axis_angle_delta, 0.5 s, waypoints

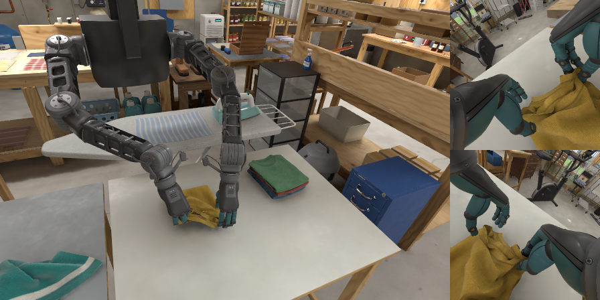R 685 -5 74, -19 11 -97, 98 11 -18, 1, tips 17 33 125, 22 50 126, 8 50 125, -13 47 121. L 711 118 52, -24 -8 -97, -94 27 21, 56, tips 15 -11 124, 21 -83 125, 4 -82 125, -13 -83 121. Base. Camera 1238 -170 740, -72 40 -57, 45 89 5

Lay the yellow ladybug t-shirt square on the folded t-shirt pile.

right position: 0.0 0.2 0.7; rotation: 0.04 0.02 1.00 0.5; gripper: 0.0; thumb: 0.4 4.3 -2.3; index: -0.3 -2.5 -1.3; middle: -0.4 -1.1 -0.6; ring: 0.0 0.0 0.0
left position: 0.2 -0.2 -0.3; rotation: 0.09 1.00 0.00 0.7; gripper: 5.6; thumb: 0.0 0.0 0.0; index: 0.0 0.0 0.0; middle: -0.1 0.0 0.0; ring: 0.0 0.0 0.0
base: 0.0 0.0 0.0
